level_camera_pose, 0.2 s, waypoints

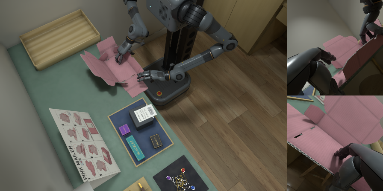R -139 1265 928, 0 100 -1, -81 -1 -58, 96, tips 16 -20 118, 29 105 124, 6 107 124, -13 40 66. L 2 1244 744, -69 72 0, 72 69 7, 96, tips 17 13 122, 29 -106 124, 6 -107 125, -18 -107 121. Base. Camera 2063, -1 90 45, 100 1 0
R465816482500600499419499442096t500500500i500500500m500500500r500500500 L500811436431572500572569507096t500500500i500500500m500500500r500500500 B500500500

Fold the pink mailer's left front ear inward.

R465819482503600502419503442096t499503501i500502500m500499501r500499500 L497807441424564489563577511096t500500499
